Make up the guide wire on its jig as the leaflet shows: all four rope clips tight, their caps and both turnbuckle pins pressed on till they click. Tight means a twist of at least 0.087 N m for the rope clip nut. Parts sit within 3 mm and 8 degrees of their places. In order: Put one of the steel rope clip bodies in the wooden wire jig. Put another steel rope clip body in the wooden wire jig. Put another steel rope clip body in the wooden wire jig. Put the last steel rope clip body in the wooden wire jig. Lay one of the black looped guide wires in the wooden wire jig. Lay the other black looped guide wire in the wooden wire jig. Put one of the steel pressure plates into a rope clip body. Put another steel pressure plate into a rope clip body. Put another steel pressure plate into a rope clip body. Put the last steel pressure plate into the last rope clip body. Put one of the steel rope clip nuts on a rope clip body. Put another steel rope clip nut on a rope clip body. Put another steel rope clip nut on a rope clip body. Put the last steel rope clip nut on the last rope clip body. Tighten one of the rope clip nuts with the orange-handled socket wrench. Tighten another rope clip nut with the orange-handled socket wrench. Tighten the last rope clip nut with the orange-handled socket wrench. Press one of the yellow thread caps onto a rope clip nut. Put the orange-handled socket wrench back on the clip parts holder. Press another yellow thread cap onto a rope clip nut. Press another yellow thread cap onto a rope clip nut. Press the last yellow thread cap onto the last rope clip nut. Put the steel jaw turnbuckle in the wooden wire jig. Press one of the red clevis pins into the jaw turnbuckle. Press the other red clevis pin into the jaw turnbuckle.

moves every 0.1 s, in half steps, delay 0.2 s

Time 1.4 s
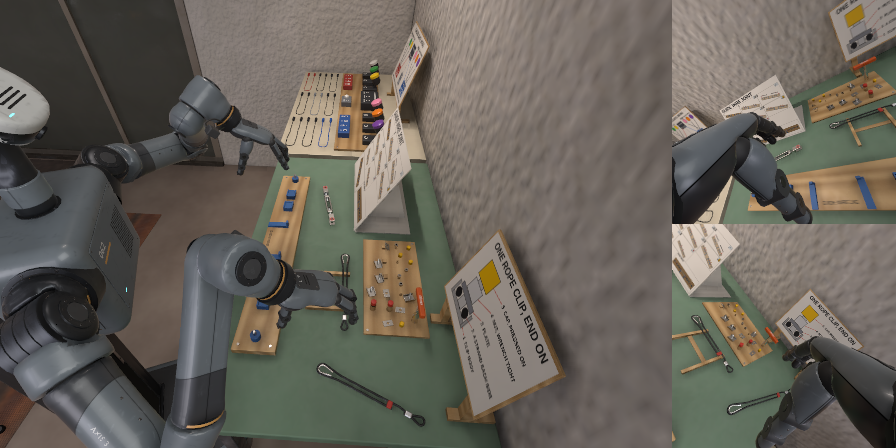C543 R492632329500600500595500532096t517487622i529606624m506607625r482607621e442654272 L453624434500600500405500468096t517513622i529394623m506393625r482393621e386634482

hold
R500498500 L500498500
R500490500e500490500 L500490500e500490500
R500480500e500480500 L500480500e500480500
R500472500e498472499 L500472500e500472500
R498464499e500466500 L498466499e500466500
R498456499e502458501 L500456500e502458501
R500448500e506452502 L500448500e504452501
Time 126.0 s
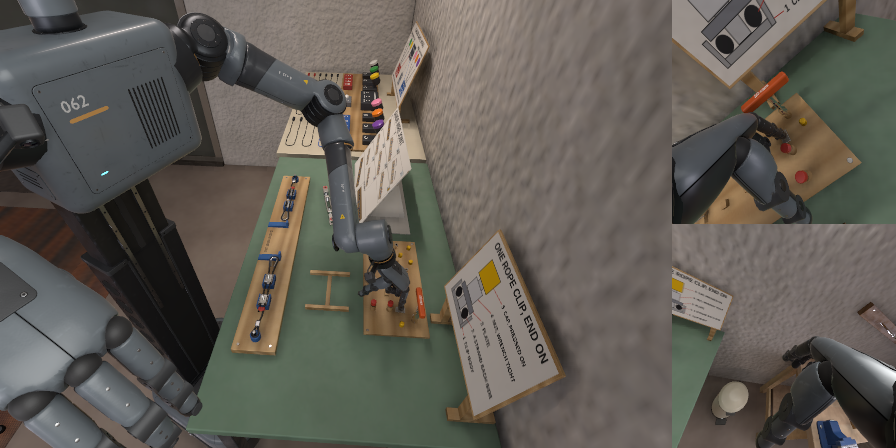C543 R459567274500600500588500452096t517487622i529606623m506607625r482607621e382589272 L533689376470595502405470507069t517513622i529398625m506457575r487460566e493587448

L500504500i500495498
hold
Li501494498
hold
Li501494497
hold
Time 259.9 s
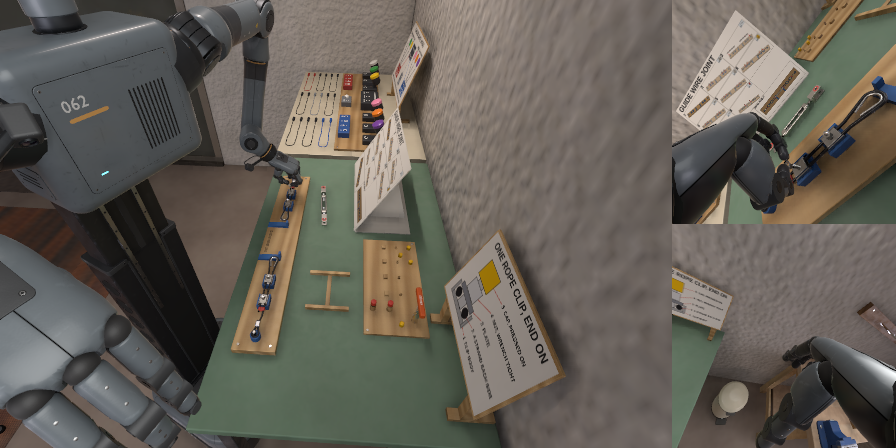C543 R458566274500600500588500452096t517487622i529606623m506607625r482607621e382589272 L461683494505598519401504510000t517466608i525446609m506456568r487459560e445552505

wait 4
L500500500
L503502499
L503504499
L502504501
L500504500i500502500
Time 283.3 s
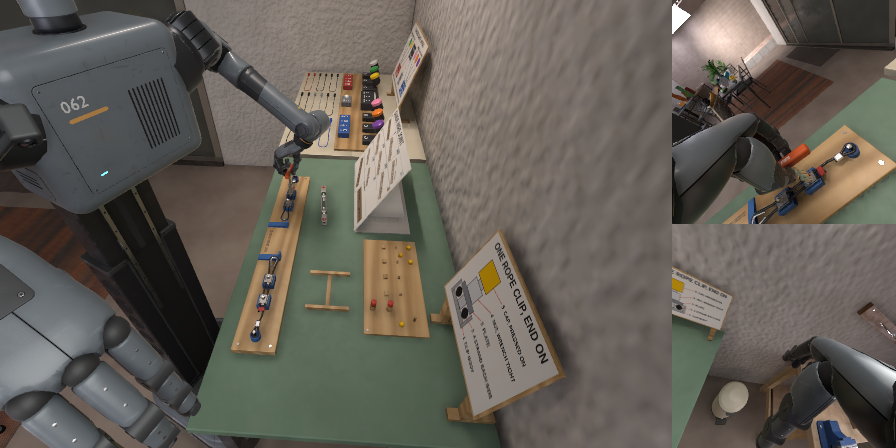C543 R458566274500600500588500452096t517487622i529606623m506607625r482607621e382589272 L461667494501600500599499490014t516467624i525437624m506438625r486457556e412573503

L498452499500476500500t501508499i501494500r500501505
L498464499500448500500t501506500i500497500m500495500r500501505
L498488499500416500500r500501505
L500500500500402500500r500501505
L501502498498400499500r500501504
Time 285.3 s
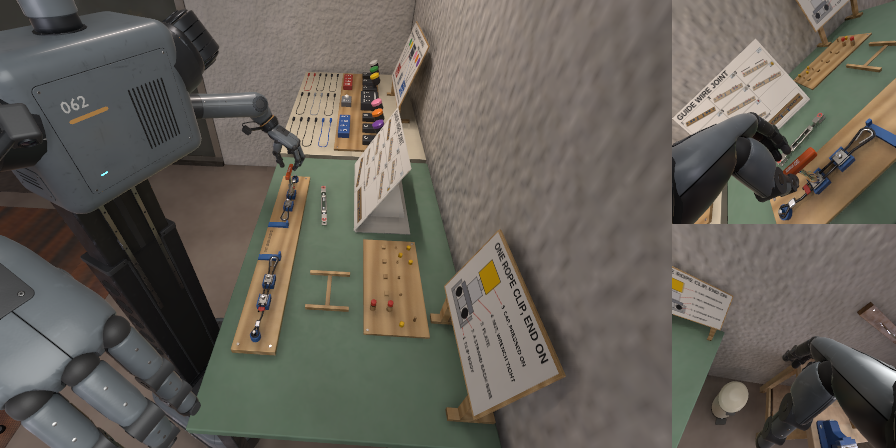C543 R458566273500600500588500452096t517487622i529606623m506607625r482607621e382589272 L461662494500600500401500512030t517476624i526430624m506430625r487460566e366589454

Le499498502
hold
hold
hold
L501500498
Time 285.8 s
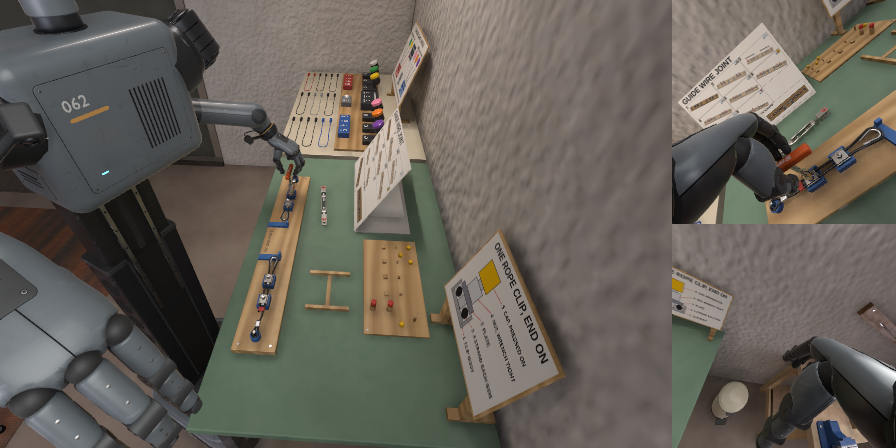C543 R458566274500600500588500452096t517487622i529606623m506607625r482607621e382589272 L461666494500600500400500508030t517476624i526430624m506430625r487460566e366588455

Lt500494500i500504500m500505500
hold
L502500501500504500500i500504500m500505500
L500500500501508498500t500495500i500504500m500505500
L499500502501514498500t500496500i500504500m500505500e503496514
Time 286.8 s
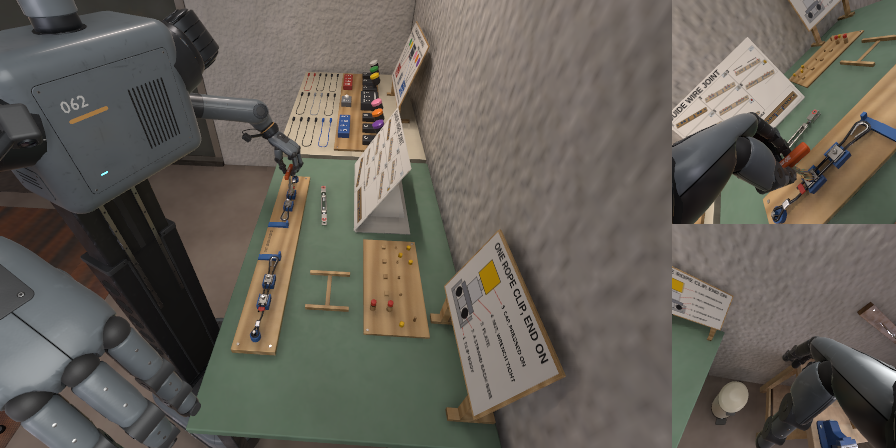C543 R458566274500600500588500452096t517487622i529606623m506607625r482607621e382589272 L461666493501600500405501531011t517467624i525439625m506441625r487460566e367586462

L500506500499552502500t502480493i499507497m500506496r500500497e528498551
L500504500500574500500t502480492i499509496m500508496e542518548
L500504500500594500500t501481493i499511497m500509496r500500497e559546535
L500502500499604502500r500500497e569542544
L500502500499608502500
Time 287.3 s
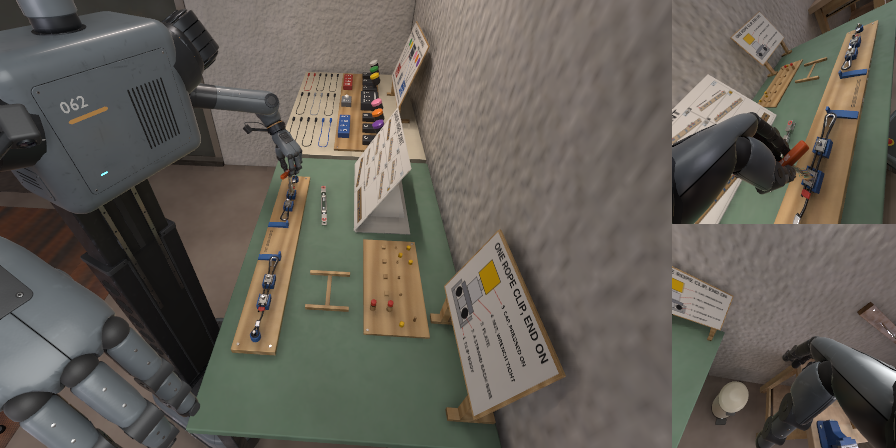C543 R458566274500600500588500452096t517487622i529606623m506607625r482607621e382589272 L461667493501600501439500579009t518465623i525438624m506441624r487460563e376589474

L500502500499612502500r500500497
L499502502501612503500
L499502502502612501500
L499502502502596501500r500499498
L500502500501566503500
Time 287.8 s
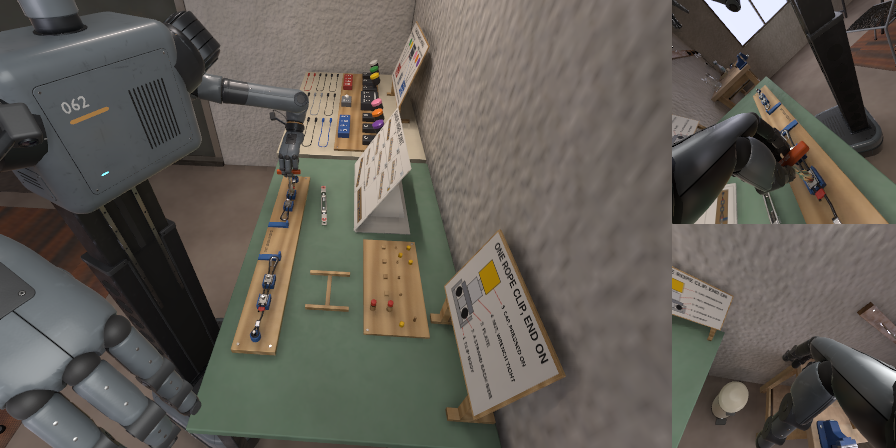C543 R458566274500600500588500452096t517487622i529606623m506607625r482607621e382589272 L461667493501600500526500597009t517465623i525439625m506441624r487460559e391589488

L500502500499544502500
L499502502500538500500r500499499
L499502502500536500500
L499502502503536499500
L500502500503554499500
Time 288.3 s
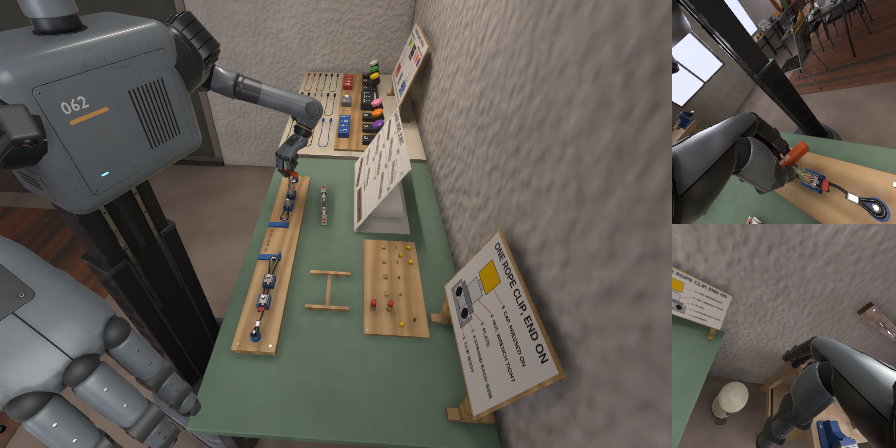C543 R458566274500600500588500452096t517487622i529606623m506607625r482607621e382589272 L461667494501600499575500566009t517465623i525438625m506441624r487458557e402584496

L502502501502584501500
L501502503500604500500
L501502503500610500500
L500500500500586500500
L500500500500542500500
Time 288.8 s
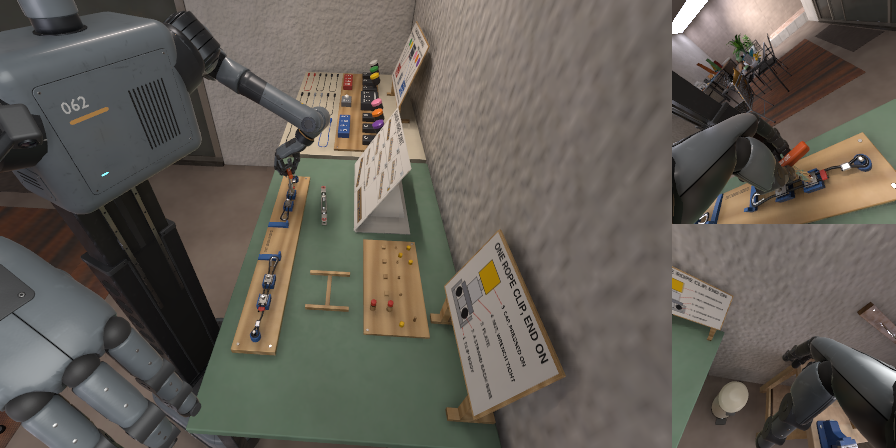C543 R459567273500600500588500452096t517487622i529606623m506607625r482607621e382589272 L461667494500600499600500494009t517465623i525438625m506441624r487458557e411575503

hold
hold
hold
L500502500501486498500t501491497i500505498m500504498
L500502500501474498500t501500500i500501500m500501500
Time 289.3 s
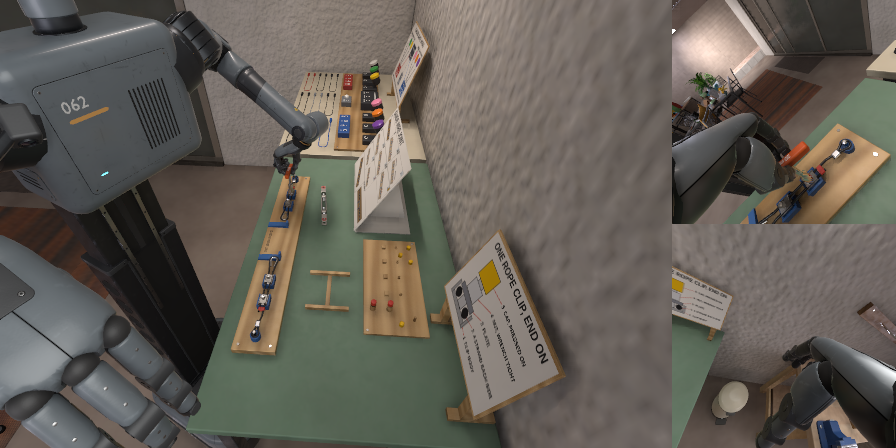C543 R458566274500600500588500452096t517487622i529606623m506607625r482607621e382589272 L461667494500600499597500476009t517465623i525439625m506441624r487458557e412572504

L500502500500478500500t500501500i500499500m500499500
L499502502499486502500t500501500i500498500m500498500
L500500500500490500500t500501500i500497500m500498500
L500494500500490500500t500502500i500497500m500497500
L500472500500486500500t500509500i501492500m500492500r500501504
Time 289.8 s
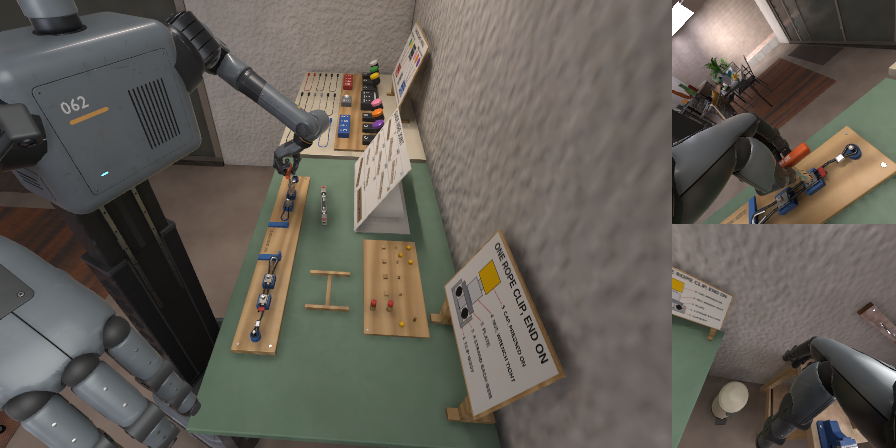C543 R458566274500600500588500452096t517487622i529606623m506607625r482607621e382589272 L461667494501600499600499492014t517468624i525437625m506439624r487458557e411575503

L500452500500476500500t500508500i501495500r500502506e477498494
L498464499500446500500r500502506
L498486499500418500500r500501505
L498500499499404502500r500500504
L500502500499402502500
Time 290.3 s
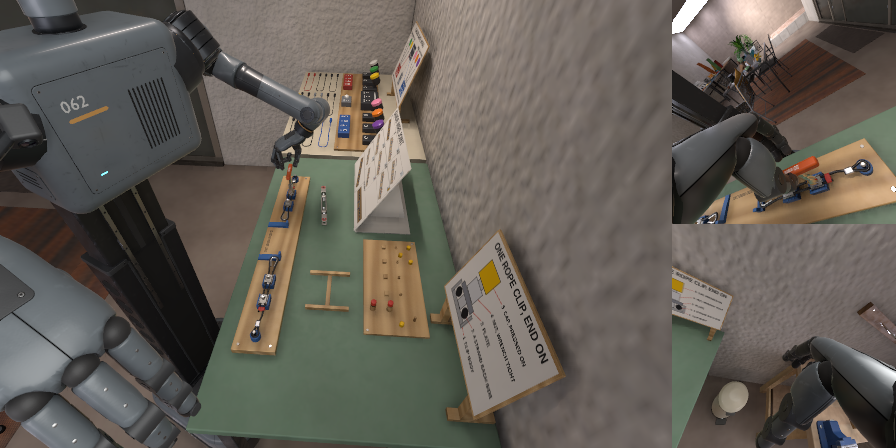C543 R458567273500600500588500452096t517487622i529606623m506607625r482607621e382589272 L461660494501600500595499532029t517476624i526431625m506431624r487460564e405578500

L501502498498402499500
L499500497498402499500
L498500499500402500500
L498500499500402500500e444528447
L500500500500402500500e444546426
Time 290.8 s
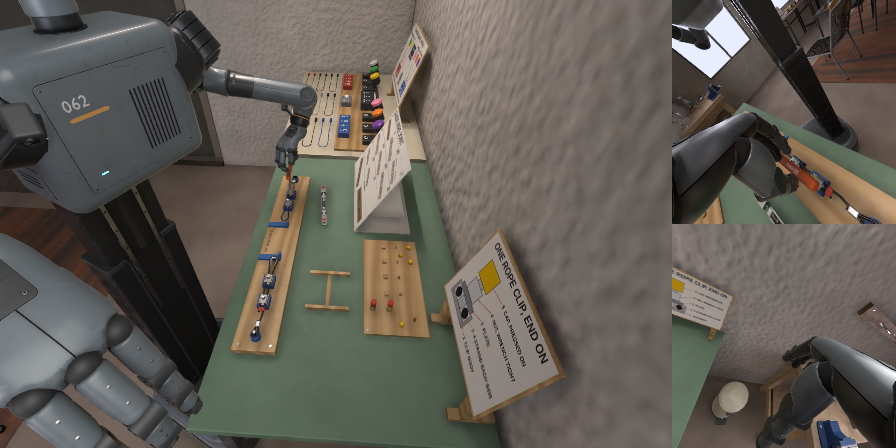C543 R459566274500600500588500452096t517487622i529606623m506607625r482607621e382589272 L461660493501600500540500592029t517476624i526431625m506431624r487460566e395585493

L500500500498404499500e446554408
L501502498500404500500
L499502497500402500500
L500500500500404500500
L499500502500402500500e450494420
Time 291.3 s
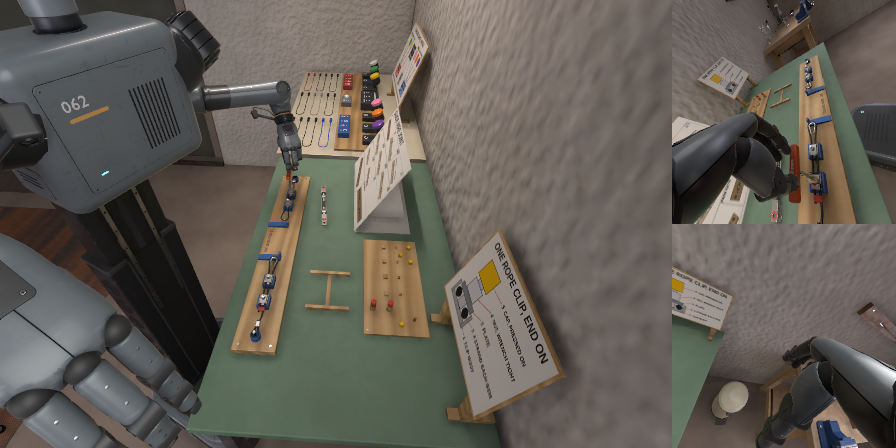C543 R458566274500600500588500452096t517487622i529606623m506607625r482607621e382589272 L461660493500600500443501582029t517476624i526431625m506431624r487460566e378596468

L499502502502402501500e443460445
L501504503502408501500e444446465
L503522499501438498500e469466481
L501542498502470497500e490490493
L501534498501490498500e498498499
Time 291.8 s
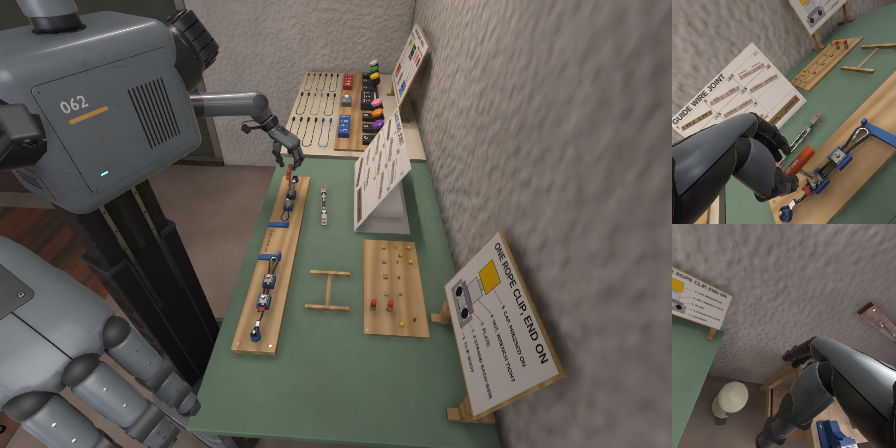C543 R458567273500600500588500452096t517487622i529606623m506607625r482607621e382589272 L461662494500600499401500515029t517476624i526431625m506431624r487460566e366589455

L500514500
hold
hold
hold
hold
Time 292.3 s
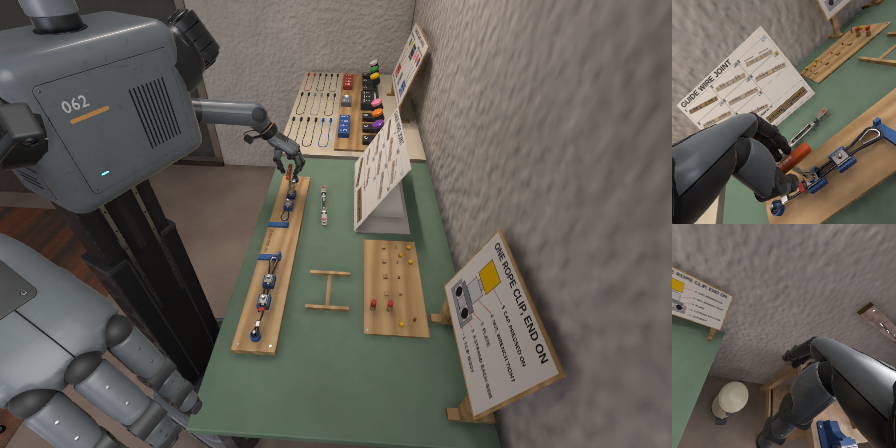C543 R459566274500600500588500452096t517487622i529606623m506607625r482607621e382589272 L462666494501600499401501510029t517476624i526431625m506431624r487460566e366589455

L500500500500502500500t500494500i500505500m500505500
L500500500500504500500
L500500500500506500500i499505500m500505500
L500500500500510500500t500495500i499505500m500505500
L500500500500516500500t500496500i499505500m500505500
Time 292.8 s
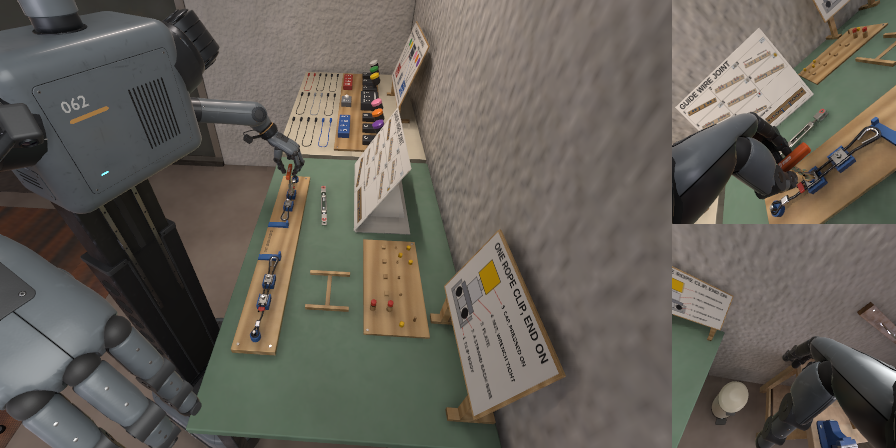C543 R458566274500600500588500452096t517487622i529606623m506607625r482607621e382589272 L462666493501600500401501513020t517471624i525435625m506435624r487460566e366589456

L500500500500524500500t500496500i499506500m500505500
L500500500500532500500t500500499i500501500m500505500e510492536
L500500500500538500500m500505500
L502504501500540500500m500505500
L499504502500544500500t500492499i499506499m500501499
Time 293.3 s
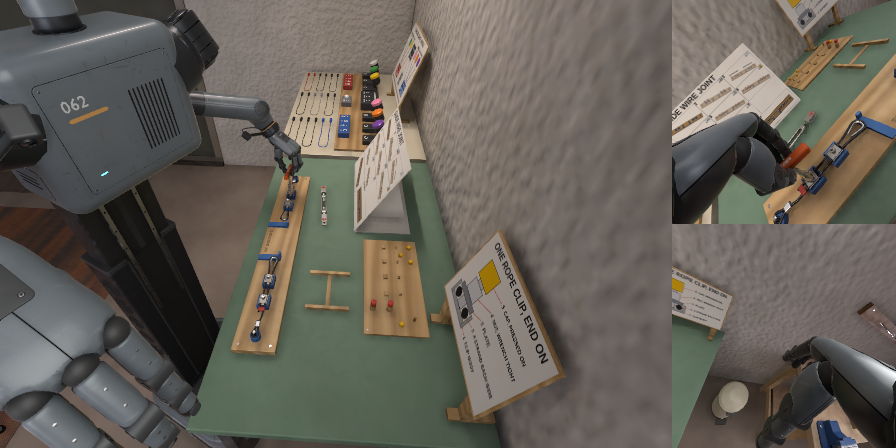C543 R458567274500600500588500452096t517487622i529606623m506607625r482607621e382589272 L461666493501600500407501537012t517469623i525439625m506442625r487460566e368586464

L500504500500562500500t501484496i499510497m500503497r500500497e532502548
L500502500500584500500t502478493i499514495m500506496e551532539
L500502500499598502500t502480493r500500497e563536545
L500502500499606502500r500500497
L501500503502610501500i499512496m500508496r500500497
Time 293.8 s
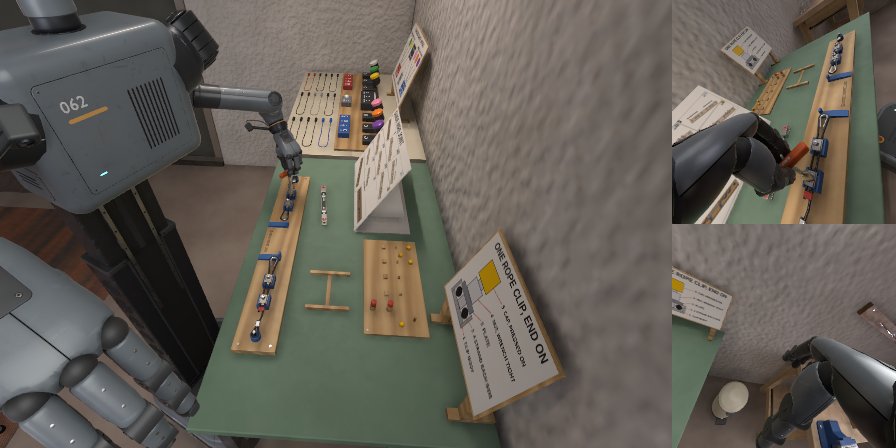C543 R458566273500600500588500452096t517487622i529606623m506607625r482607621e382589272 L461667493501600500449501586009t516467623i525440625m506443624r487460563e379590476

L499500502502606501500r500500497
L499500502501580503500
L499500502501552503500t504481494r500499497
L500500500500540500500
L500500500500538500500
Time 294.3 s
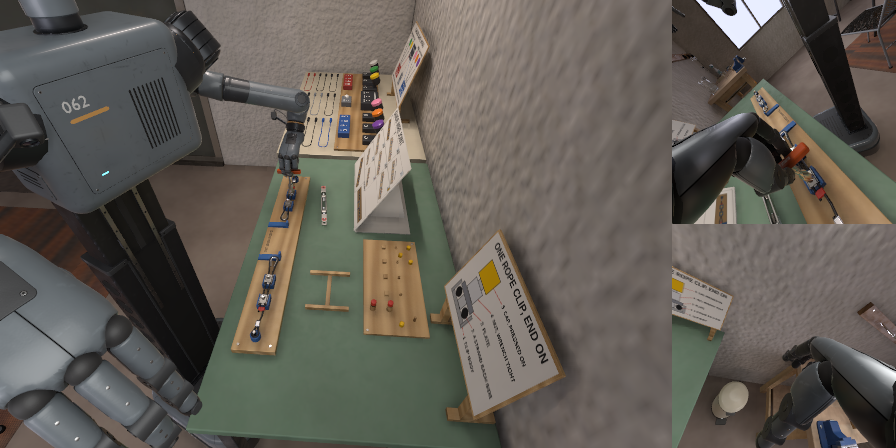C543 R459566274500600500588500452096t517487622i529606623m506607625r482607621e382589272 L461667493501600500524500597009t516467623i525440625m506443624r487460560e392587490

L499500502502536501500r500499499
L500500500502542501500
L500500500500568500500
L502500501500596500500
L501500503502608501500
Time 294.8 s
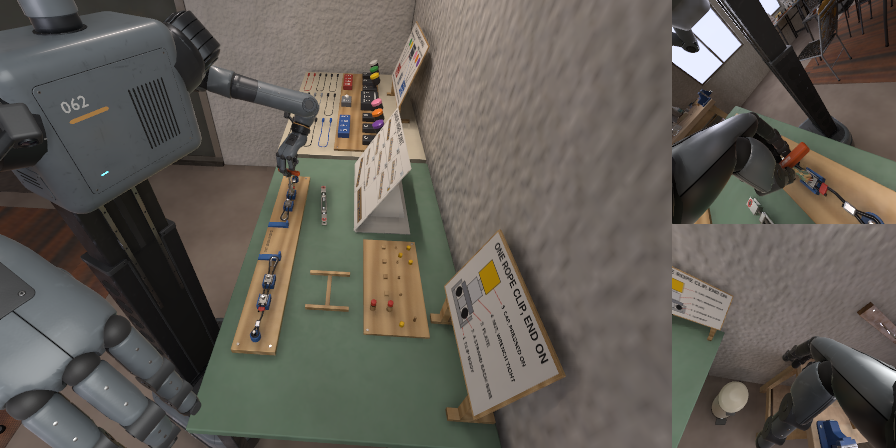C543 R458566274500600500588500452096t517487622i529606623m506607625r482607621e382589272 L461667493501600500560500580009t516467623i525440625m506443624r487458557e399585494

L501500503502610501500
L502500501503610499500
L502500501501604498500
L500500500500564500500
hold
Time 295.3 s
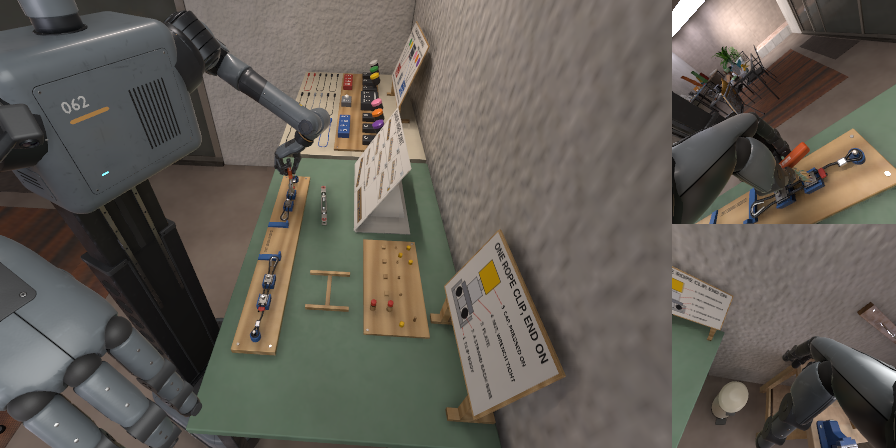C543 R458567273500600500588500452096t517487622i529606623m506607625r482607621e382589272 L461667494501600500598499483009t516467623i525440625m506443624r487458557e412572504

L500500500500502500500
hold
L499500502500498500500t503486496i499510497m500506498r500499499
L499500502500486500500t501495499i500503499m500502499r500500499
L500500500500476500500t500501500i500499500m500499500r500501500
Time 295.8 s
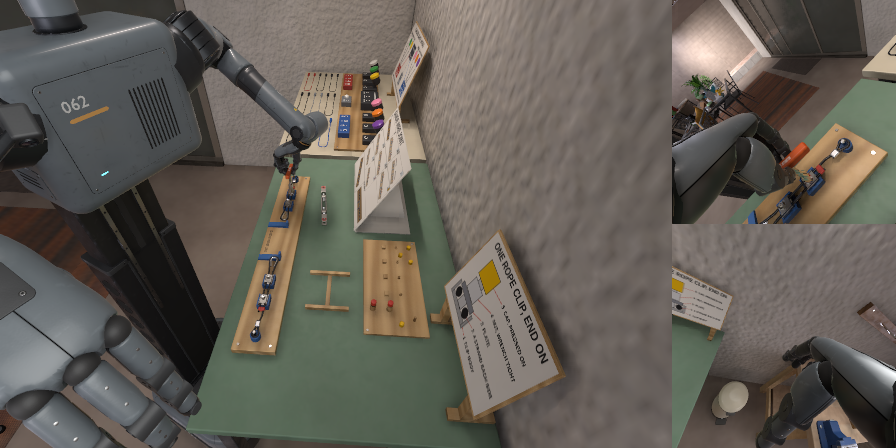C543 R458566274500600500588500452096t517487622i529606623m506607625r482607621e382589272 L461667494501600499596499473009t516467623i525440625m506443624r487458557e413571504

L500500500500478500500t500501500i500498500m500499500r500501501
L500502500500486500500t500502500i500498500m500498500
L500500500500490500500t500502500i500498500m500498500
L500494500500490500500t500505500i501494500m500493500r500500501
L500472500500484500500t501507500i501492500m500491500r500501505e483500496
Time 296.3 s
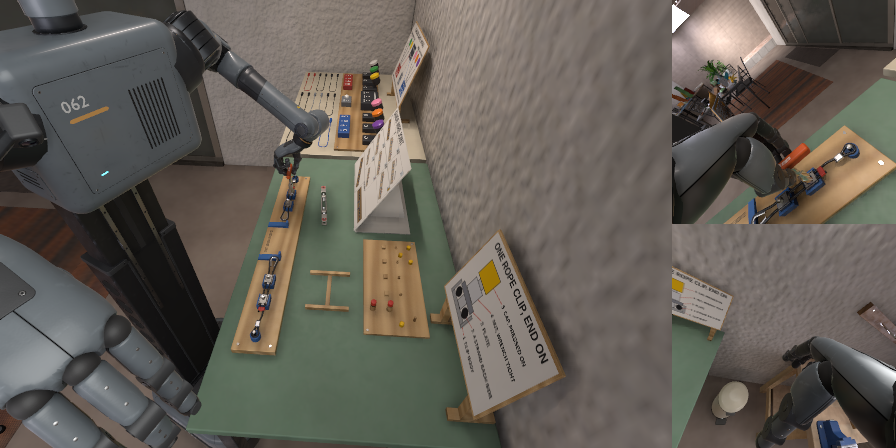C543 R458566274500600500588500452096t517487622i529606623m506607625r482607621e382589272 L461667494501600500599499489015t516470624i525437625m506440624r487458557e412573503

L498452499500476500500t501505500i501494499m500492500r500501505
L498464499500446500500r500501506
L498488499500416500500r500500505
L498500499497400501500
L501502498497398501500r500500502
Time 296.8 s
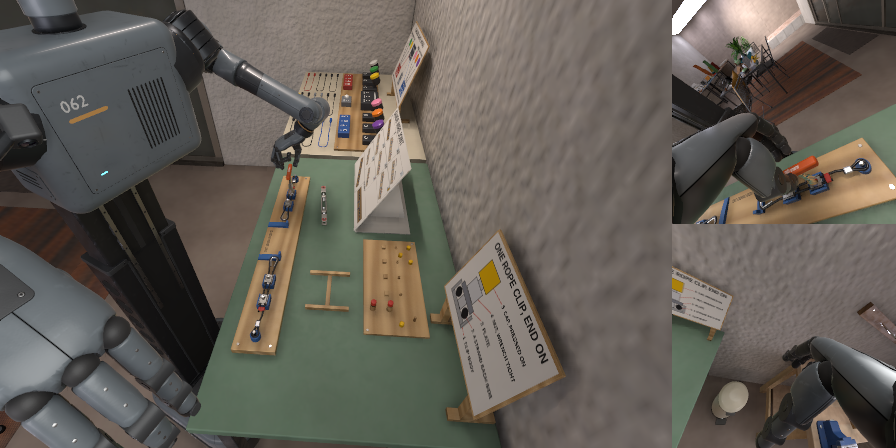C543 R458567273500600500588500452096t517487622i529606623m506607625r482607621e382589272 L461659494501600500596499530029t517476624i526430624m506431624r487460564e405576501

L501502498499398502500
L498500499500400500500
L498500499498400499500
L498500499498398499500e438540439
L500500500500400500500e441564412
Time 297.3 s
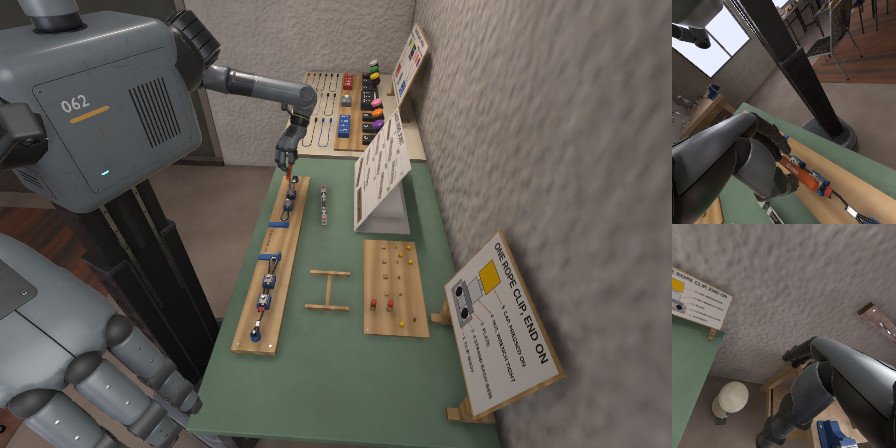C543 R459566274500600500588500452096t517487622i529606623m506607625r482607621e382589272 L461660493501600500531500595029t517476624i526430624m506431624r487460566e392585491

L500500500500400500500e446564398
L501502498500400500500
L501502498500400500500
L500500500500398500500
L499500502500398500500e445482424
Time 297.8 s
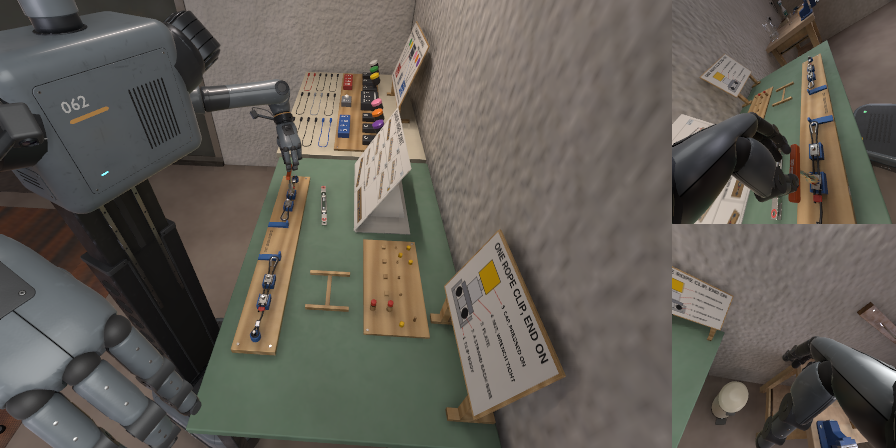C543 R458566274500600500588500452096t517487622i529606623m506607625r482607621e382589272 L461660493500600500448500586029t517476624i526430624m506431624r487460566e380596472

L499500502502400501500e439450451
L500504500503406499500e446446461
L501524498501438498500e470470477
L502542497501470498500e492490497
L501534498e499496504
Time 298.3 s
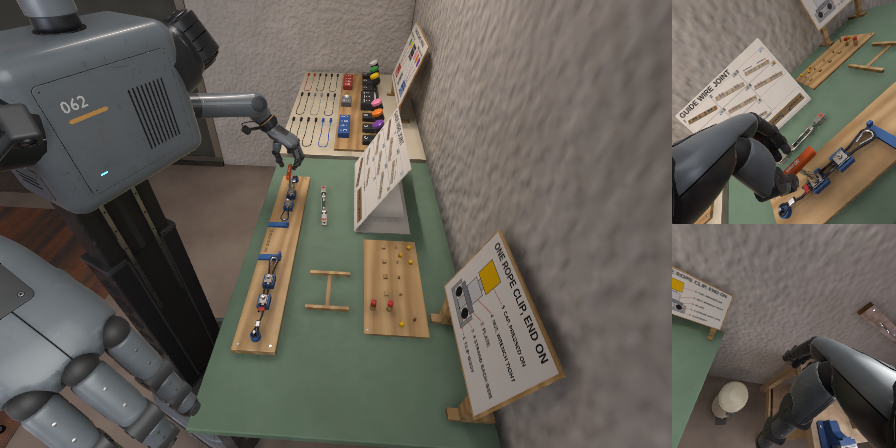C543 R458566274500600500588500452096t517487622i529606623m506607625r482607621e382589272 L461660494500600499401500512029t517476624i526430624m506431624r487460566e366590455

hold
hold
hold
L499500497
hold
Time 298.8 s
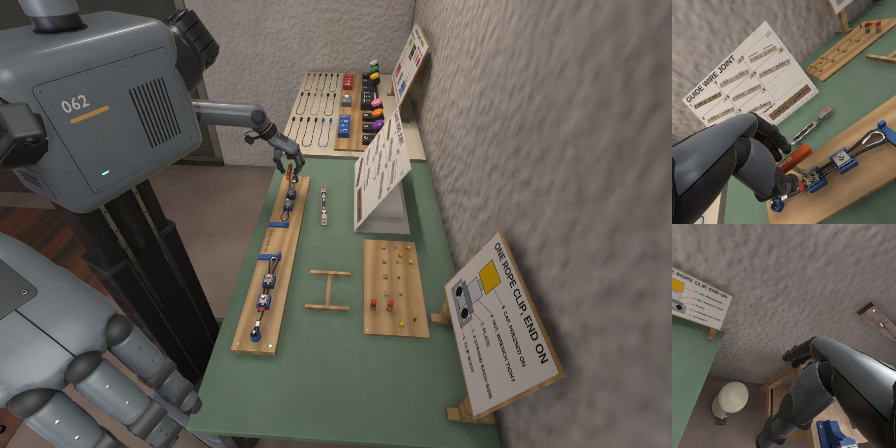C543 R458566274500600500588500452096t517487622i529606623m506607625r482607621e382589272 L462666494500600500400500505029t517476624i526430624m506431624r487460566e365589454

Lt500495500i500504500m500505500
hold
L499500502500504500500t500495500i500504500m500505500
L500500500500508500500t500495500i500504500m500505500
L500500500500514500500t500496500i500504500m500505500e503498514
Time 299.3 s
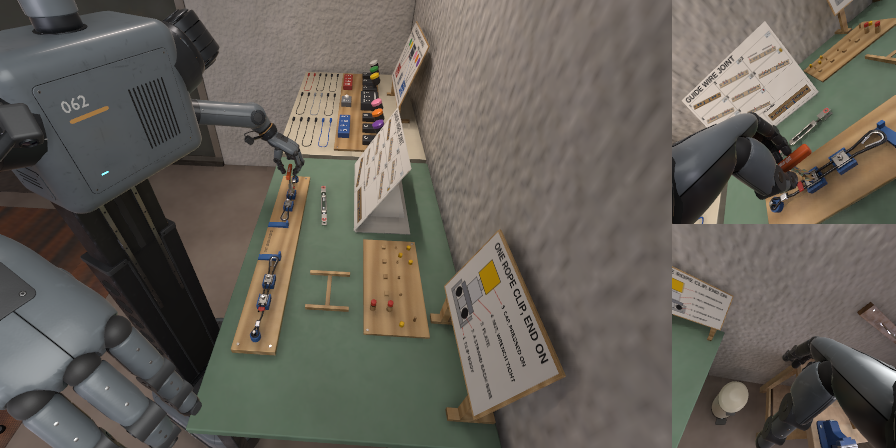C543 R458566274500600500588500452096t517487622i529606623m506607625r482607621e382589272 L462666493500600500400500506021t517471624i525434624m506435624r487460566e365588455

L500500500500522500500t500496500i500504500m500505500e505498518
L502498501498528499500t500495500i500504500m500505500
L502498501500534500500t499500500i500504500m500505500e509492537
L499502502500538500500t500496499i500501500m500502499
L500504500500540500500t501488496i500504498m500504497r500500498
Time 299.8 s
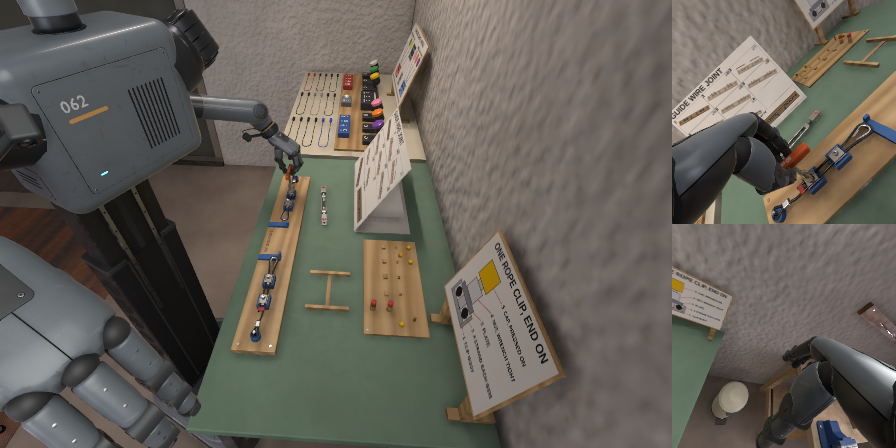C543 R458566273500600500588500452096t517487622i529606623m506607625r482607621e382589272 L461666493501600500403501524012t517467624i525438625m506441625r487460566e366587459

L499506502500548500500t502480493i499507497m500506496r500500497
L500504500500566500500t502480493i499509497m500508496e536504551
L500502500499580502500i499510497r500500497e550528541
L500502500499590502500r500500497e560546533
L500502500499596502500
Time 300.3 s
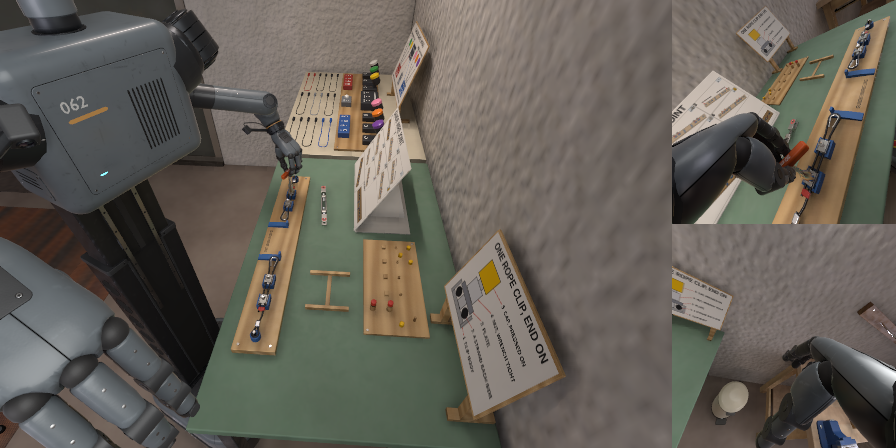C543 R458566273500600500588500452096t517487622i529606623m506607625r482607621e382589272 L461666493501600500432500574009t517465623i525438624m506442624r487460563e375588473

L500502500500598500500r500500497
L500502500500584500500
L499502502501558503500
L497502501501540503500r500499498
L498502499502534501500
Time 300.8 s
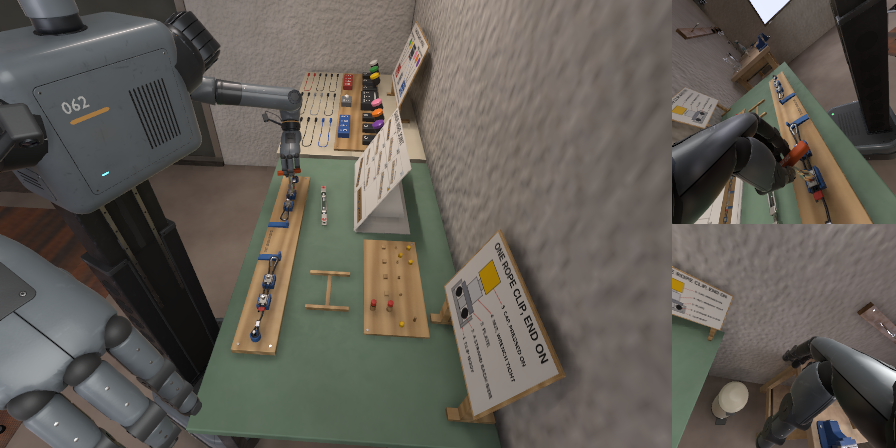C543 R459566274500600500588500452096t517487622i529606623m506607625r482607621e382589272 L461666493501600500504500600009t517465623i525438624m506442624r487460559e389589486

L500502500500532500500
L499502502500532500500r500499499
L499502502502532501500
L500502500502532501500
L500502500500534500500
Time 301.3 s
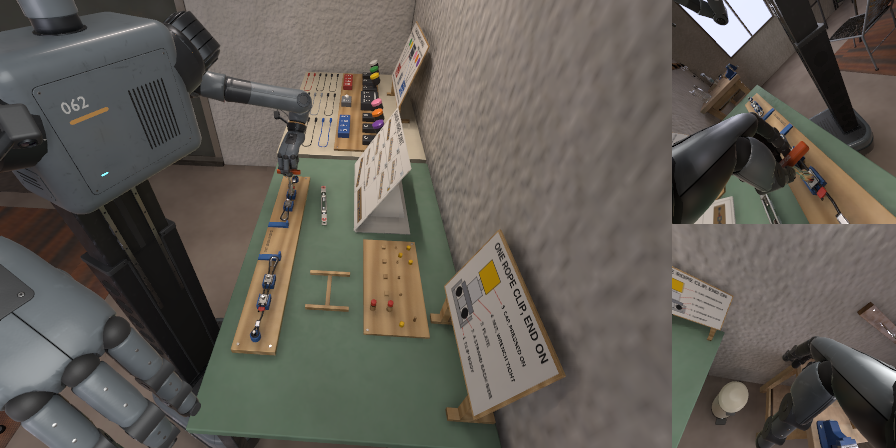C543 R458566274500600500588500452096t517487622i529606623m506607625r482607621e382589272 L461666493501600500534500594009t517465623i525438624m506442624r487458557e394587491

L499502502500534500500
L500502500502532501500
L500500500502532501500
L500502500500548500500
L501502503500576500500
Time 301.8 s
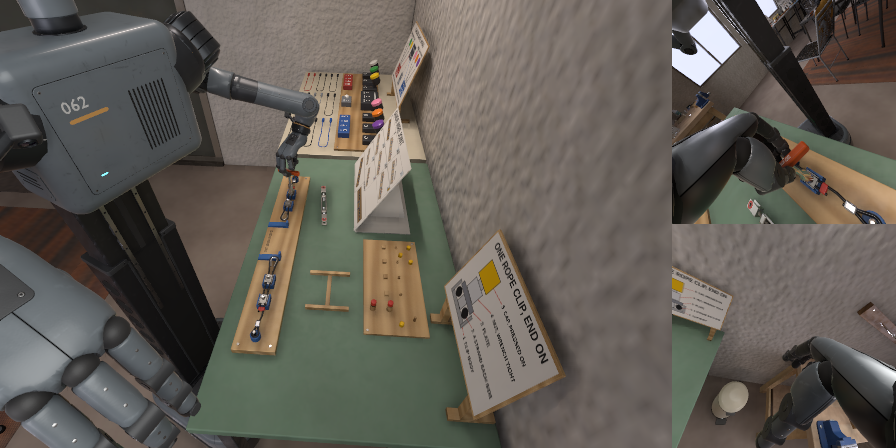C543 R458566273500600500588500452096t517487622i529606623m506607625r482607621e382589272 L461666493501600500561500579009t517465623i525438624m506442624r487458557e399585495

L501500503502594501500
L501500503502598501500
L502502501502600501500
L502502501502598501500
L499500502500576500500e519466515
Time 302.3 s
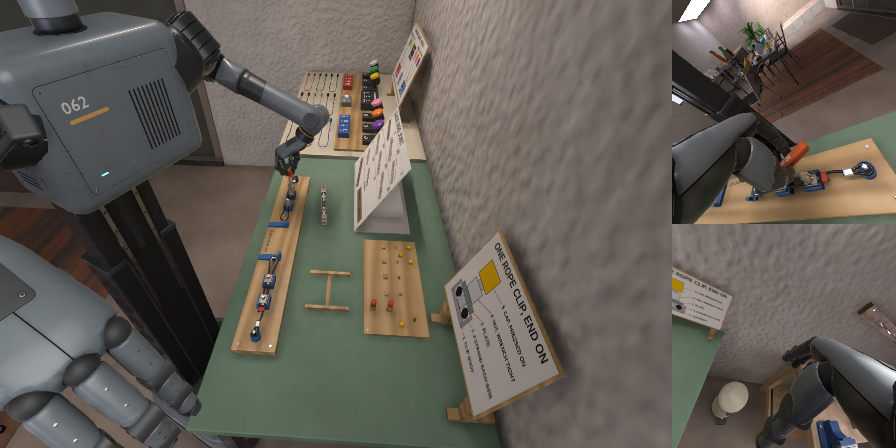C543 R459567273500600500588500452096t517487622i529606623m506607625r482607621e382589272 L461666494501600500599499517009t517465623i525438624m506442624r487458557e408579500

L500500500500538500500
hold
hold
hold
L499502502500486500500t501491497i500505498m500504498
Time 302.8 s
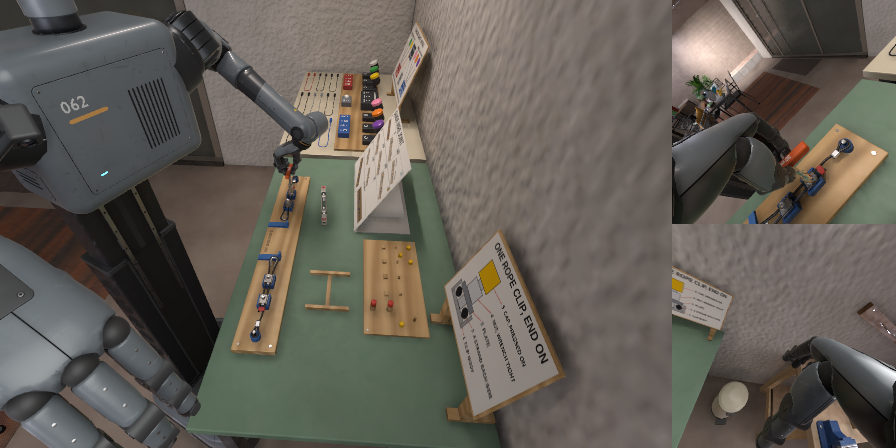C543 R458566274500600500588500452096t517487622i529606623m506607625r482607621e382589272 L461666494500600500596500473009t517465623i525438624m506442624r487458557e412572504

L499502502500474500500t501500500i500500501m500501500
L500500500500478500500t500501500i500499500m500499500
L500500500500486500500t500501500i500498500m500498500
L500500500500490500500t500501500i500498500m500498500
L500496500500490500500t500502500i500497500m500497500
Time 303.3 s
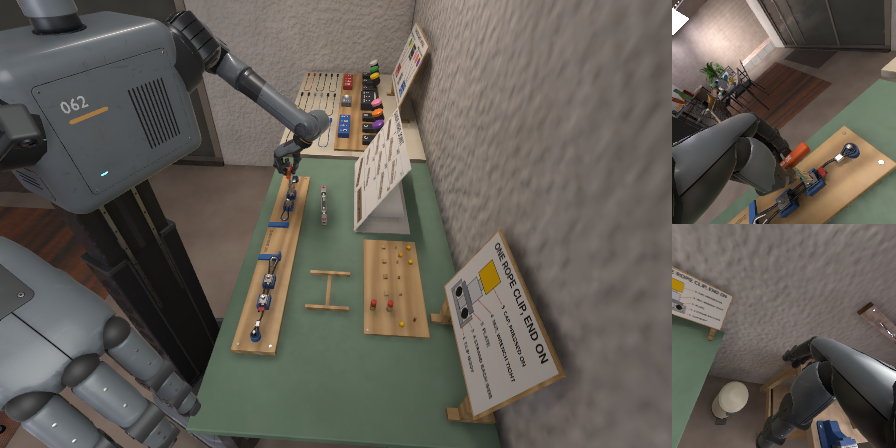C543 R458566274500600500588500452096t517487622i529606623m506607625r482607621e382589272 L461666494500600500599500488013t517468624i525437625m506440624r487458557e411574503

L500474500500486500500t500508500i501493500m500491500r500501503
L500454500500476500500i501495500r500502506
L498466499500446500500r500502506
L498488499500416500500r500501506
L499500497498402499500r500500504
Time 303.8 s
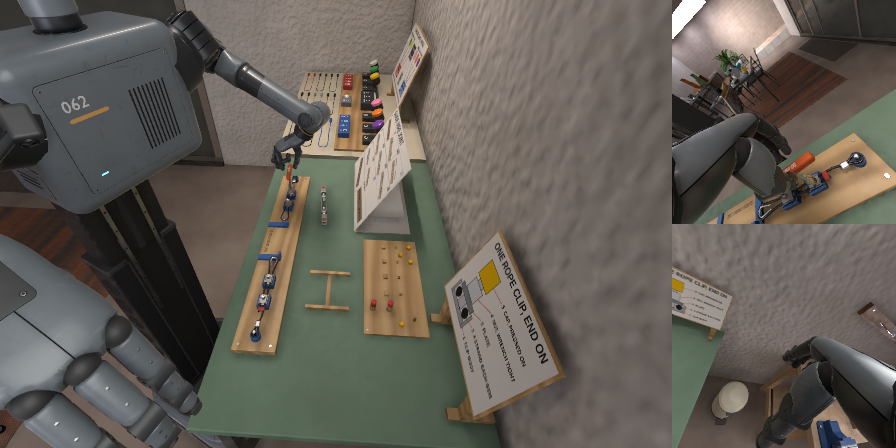C543 R459566274500600500588500452096t517487622i529606623m506607625r482607621e382589272 L461660494501600500600499505027t517475624i526431625m506432624r487459561e409574503

L500502500498400499500
L500502500498400499500
L499500497500400500500r500500501
L499500497499398502500
L500500500498400499500e443534442
